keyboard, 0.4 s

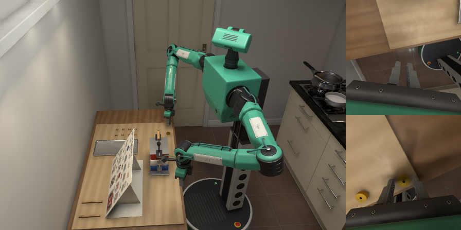R -5 1276 1720, 1 100 0, 25 -1 97, 42. L 68 1066 949, 0 100 0, 31 0 95, 14. Base. Camera 1308, 1 57 82, 100 -2 0

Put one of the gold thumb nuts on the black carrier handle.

R> f5
